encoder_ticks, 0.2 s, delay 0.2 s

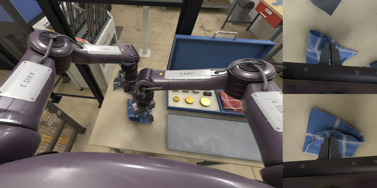R joints 83 8 -106 93 -70 -11 143, 410 39 40, 6 4 -100, -51 86 1, 2. L joints 92 15 -123 67 -64 33 -10, 504 95 43, -30 -15 -94, 44 -90 0, 3. Torso joints 769. Base. Head 7 56. Camera 128 10 648, 56 7 -83, 12 -99 0
2994,2138,841,3102,1248,1924,3678,2,3091,2216,652,2810,1325,2419,1936,3,769,0,0,2048,2127,2680

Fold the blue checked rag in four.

2982,2158,840,3160,1236,1875,3833,4,3094,2151,634,2799,1328,2416,1888,4,769,0,0,2048,2126,2680
